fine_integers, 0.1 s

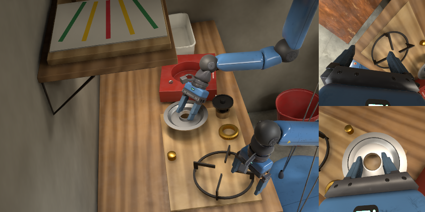R 607 -187 77, 58 30 -76, 45 -89 0, 55. L 532 256 148, 22 -8 -97, 38 -91 16, 94. Base. Camera 921 1078 1291, -12 -74 -66, -96 25 -10
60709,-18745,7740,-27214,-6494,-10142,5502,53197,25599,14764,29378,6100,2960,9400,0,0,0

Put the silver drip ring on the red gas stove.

59705,-21746,11207,-27521,-5810,-10254,4300,53175,25595,14800,29378,6101,2970,9400,-4,9,-1
